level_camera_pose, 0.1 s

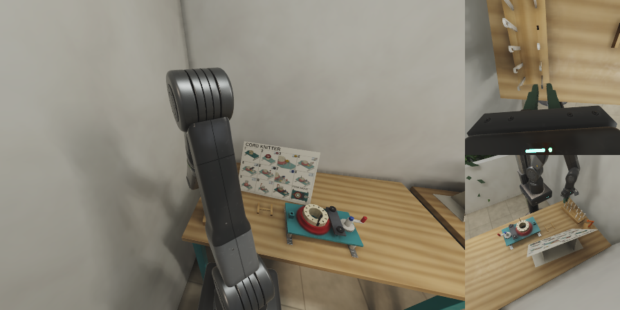R -74 635 463, 0 100 0, 100 0 -4, 16. Base. Camera 1561, 0 57 82, 100 0 0
R481659366500600500600500496016 B500500500

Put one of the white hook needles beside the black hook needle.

R481663366500600500600500496016
